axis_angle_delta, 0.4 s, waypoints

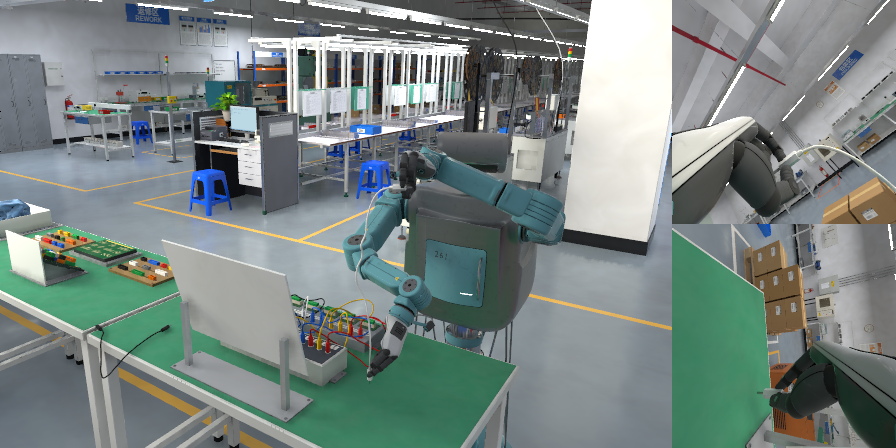R 630 3 116, 30 -49 -82, 89 46 5, 0, tips 15 37 124, 16 57 126, 6 45 63. L 630 69 575, 79 21 -57, -56 -15 -82, 0, tips 18 -35 105, 19 -56 107, 6 -45 62. Base. Camera 1626 588 832, -79 -55 -28, -57 82 1

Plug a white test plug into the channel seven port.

right position: -1.0 -1.2 4.0; rotation: -0.19 -0.16 0.97 1.3; gripper: 0.0; thumb: 0.4 2.6 -1.1; index: 0.5 -2.6 -1.2; middle: 0.0 0.0 0.0
left position: 1.0 -0.5 0.0; rotation: -0.66 0.74 -0.07 6.7; gripper: 0.0; thumb: 0.2 -1.5 -0.6; index: 0.4 1.7 -1.3; middle: 0.0 0.0 0.0
base: 0.0 0.0 0.0
